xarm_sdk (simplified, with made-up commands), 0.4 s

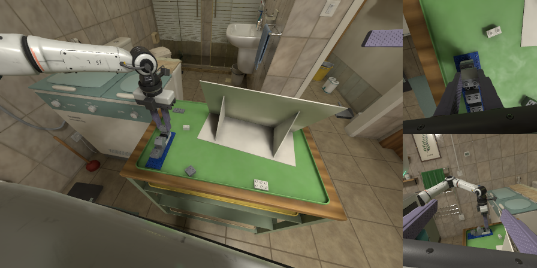R 436 -206 448, -3 100 -7, 94 1 -34, 128. L 479 272 87, 0 0 -100, 1 -100 0, 31. Base. Head 15 50. Camera 144 20 499, 62 17 -77, 26 -97 0
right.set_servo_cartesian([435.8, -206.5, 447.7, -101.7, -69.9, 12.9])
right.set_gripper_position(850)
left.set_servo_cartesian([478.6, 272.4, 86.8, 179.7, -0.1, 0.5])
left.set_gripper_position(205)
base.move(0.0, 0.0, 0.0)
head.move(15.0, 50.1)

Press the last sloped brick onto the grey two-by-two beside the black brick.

right.set_servo_cartesian([435.8, -206.5, 447.7, -101.7, -69.9, 13.0])
left.set_servo_cartesian([483.3, 276.8, 77.0, 180.2, 0.0, 3.5])
left.set_gripper_position(0)
base.move(0.0, -0.1, 0.0)
